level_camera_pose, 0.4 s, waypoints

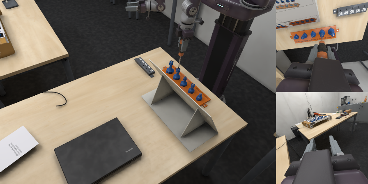R -64 687 1394, -99 9 9, 9 0 100, 50. L 245 696 953, 0 100 0, -22 0 98, 31. Base. Camera 942, 0 75 67, 100 0 0
R484672598401509509509500600050 L561674488500600500478500598031 B500500500

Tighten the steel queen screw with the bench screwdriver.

L562675489501600500570499571028
